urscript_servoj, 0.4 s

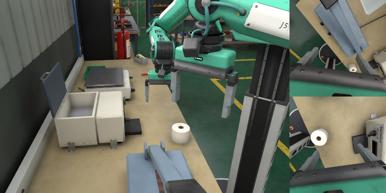R joints -27 53 -11 138 36 -90 0, 269 -335 200, 2 -2 -100, 66 -75 3, 110. L joints 70 12 -70 90 70 -105 72, 577 -21 400, 0 0 -100, 0 -100 0, 110. Torso joints 890. Camera 1009 174 634, -70 -57 -43, -63 78 -1
servoj([-0.4703, 0.9218, -0.1903, 2.3998, 0.6281, -1.5717, 0.0066]) # right
rq_move(0) # right
servoj([1.2288, 0.2138, -1.2267, 1.5709, 1.2253, -1.8243, 1.2550]) # left
rq_move(0) # left
set_torso([0.890])

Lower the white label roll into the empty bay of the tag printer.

servoj([-0.4790, 0.7708, -0.4105, 2.3560, 0.3778, -1.5424, 0.0641]) # right
servoj([1.2293, 0.2122, -1.2269, 1.5688, 1.2253, -1.8243, 1.2545]) # left
